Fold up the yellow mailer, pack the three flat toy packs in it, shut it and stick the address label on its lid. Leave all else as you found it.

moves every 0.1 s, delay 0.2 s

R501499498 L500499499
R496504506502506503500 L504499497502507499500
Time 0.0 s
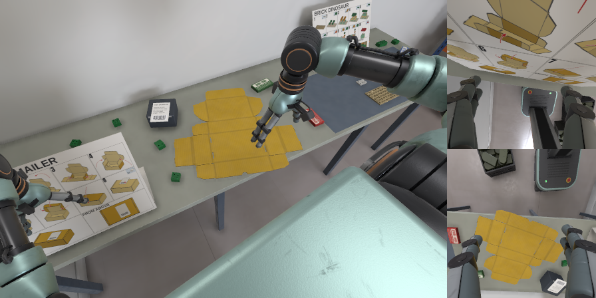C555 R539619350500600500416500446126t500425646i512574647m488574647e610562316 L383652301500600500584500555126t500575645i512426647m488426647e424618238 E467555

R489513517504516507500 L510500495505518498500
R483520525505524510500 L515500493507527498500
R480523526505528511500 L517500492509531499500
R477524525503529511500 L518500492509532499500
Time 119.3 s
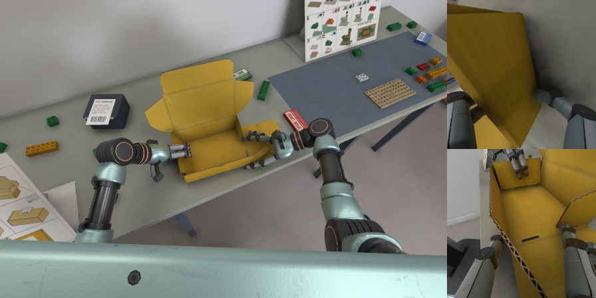C560 R524666337413549491493504600103t500467656i512571649m488602629e568623264 L465664338549579537417555495035t500527630i512474630m488475631e431629237 E502560

L501500499490497505500
hold
R500501498 L500500499499500501500
Li500501500
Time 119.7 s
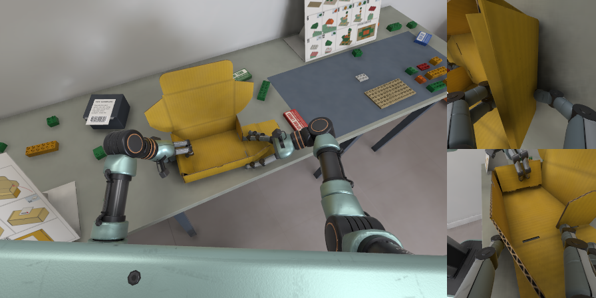C560 R524666337413548491492505600103t500467656i512571649m488602629e568623265 L466664337542585531414548483035t500526629i512475629m488475631e437629242 E502560

hold
Li500501501
hold
L499500499499500501500t500495500i500499501m500505500
L499500498498499502500
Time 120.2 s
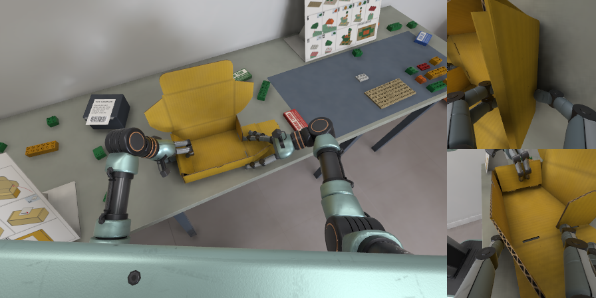C560 R524666337413548491492505600103t500467656i512572649m488602629e568623265 L466664337542586530414548483035t500527629i512474630m488475631e438629241 E502560

L499500498498498503500m500505500
L498500498498498503500t500502500m500501499
L498501498t500496497i500506498m500505497
L497501499t500490494i500511496m500511495
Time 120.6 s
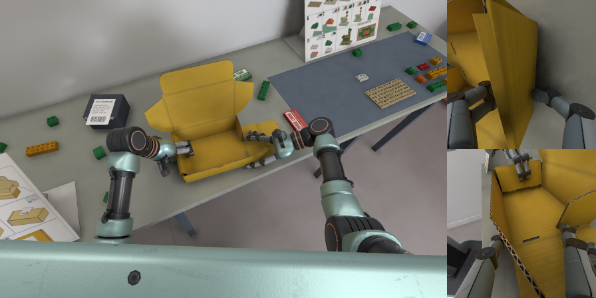C560 R524666337413548491492505600103t500467656i512572649m488602629e568623265 L465664337538588529413544480030t500523629i512474630m488477631e440629242 E502560

L497501499t500484492i500515494m500515493
L497500499501501497500t500488494i500511495
L498498499504501494500t500489496i500509497m500511496
L498497499507502492500i500506499
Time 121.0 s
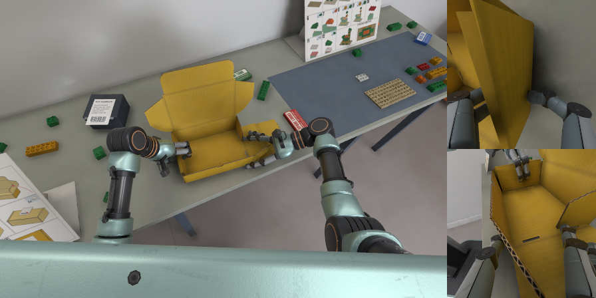C560 R524666337413548491492505600103t500467656i512572649m488602628e568623265 L464665336539588528413545480011t500513624i512485626m488486627e438629242 E502560

L498497500508502492500t500491497i500508499m500511497
L498497499509502492500t500489496i500510497m500513495
L498497500509502492500t500489495i500512495m500515493
L498497499508503493500t500488495i500513494m500516491
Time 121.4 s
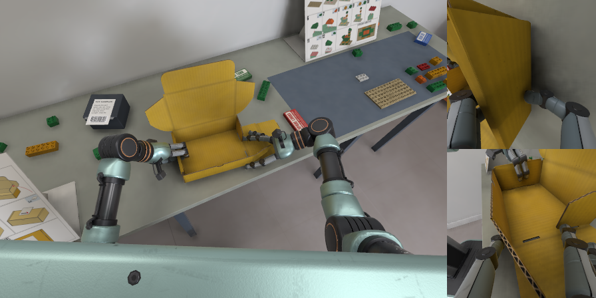C560 R524666337413548491492505600103t500467656i512572649m488602628e568623265 L463664337548580536418555487010t500512625i512484629m488485631e429628237 E502560

L499497500507502495500t500490496i500514492m500517489
Lt500490497i500515492
L500498499
hold
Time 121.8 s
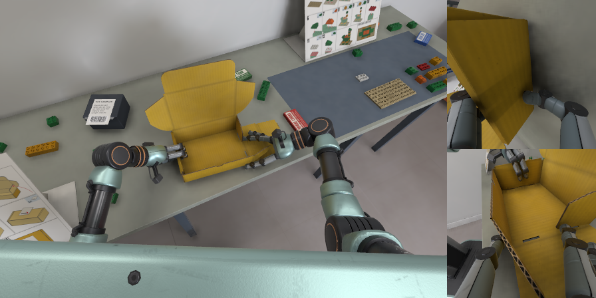C560 R524666337413548491492505600103t500467656i512572649m488602629e568623265 L463664337554573541421561494009t500510624i512483631m488485633e425627234 E502560

Lt500491498i500515491m500518487
L499500501505499504500t500493500i500513492m500516489
L498502504511498512500t500495501i500512493m500514490
L498503504515496517500t500496502i500511494m500513490
L499504502516495517500t500497502i500510495
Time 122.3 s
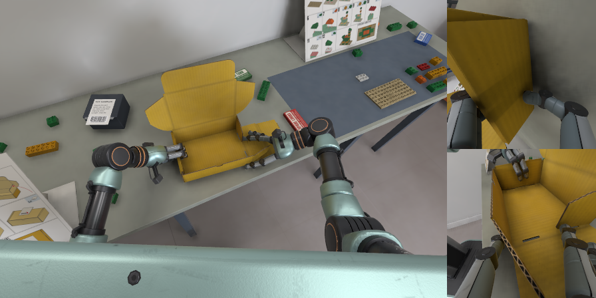C560 R524666337413548491492505600102t500468656i512572649m488602629e569623265 L463664338548575546417555497009t500511625i512484630m488486633e429628232 E502560

L499505500512496513500i500509496
L499508499506498508500t500498502i500508496m500511490
L499511499502499505500i500507497
L499514499500500504500m500511491
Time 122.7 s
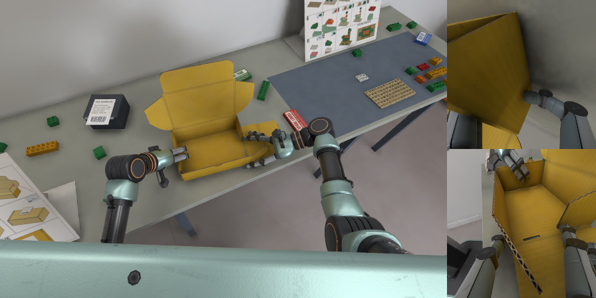C560 R523666338413548491492505600102t500468656i512572649m488602629e568623266 L461665340531574560408540499008t500511626i512485629m488487632e441628226 E502560

L499516499t500496499i500506498m500508495
L499517498500501503500
L499519498500501503500
L499521498500501504500t500497500
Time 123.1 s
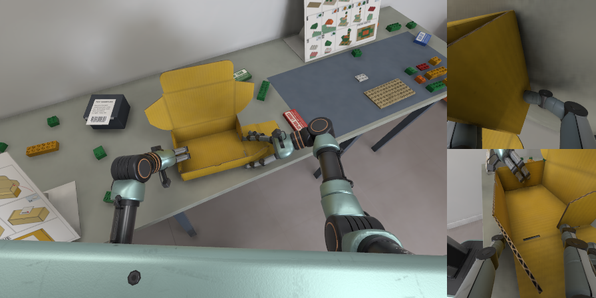C560 R523666338413548491492506600102t500468656i512572649m488602629e568623266 L461665340527576559406535498008t500511625i512484629m488486631e444628227 E502560

L499522498
hold
hold
L499524498500502503500
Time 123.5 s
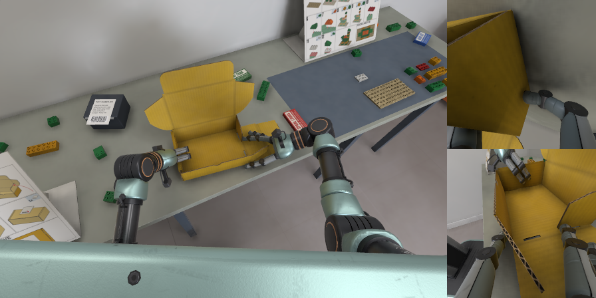C560 R523666338413548491492506600102t500468656i512572649m488603628e568623267 L461666341525577559405533497008t500510625i512484629m488487631e445628228 E502560

L499526498500502504500
L499526498
L499526497
hold
